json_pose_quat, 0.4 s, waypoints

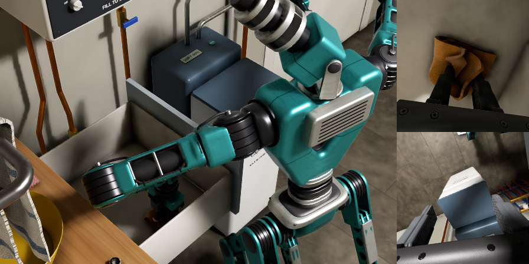R 380 -195 1018, 0 0 -100, 0 100 0, 94. L 242 308 667, 4 1 -100, -97 -25 -4, 34. Camera -669 788 2041, 59 -38 -71, -54 -84 0
{"right": {"position": [0.380, -0.195, 1.018], "rotation": [0.000, 0.000, 1.000, 0.000], "gripper": 0.094}, "left": {"position": [0.242, 0.308, 0.667], "rotation": [0.016, -0.790, 0.612, -0.013], "gripper": 0.034}}

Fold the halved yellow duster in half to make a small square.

{"left": {"position": [0.269, 0.321, 0.663], "rotation": [0.021, -0.751, 0.660, -0.021]}}
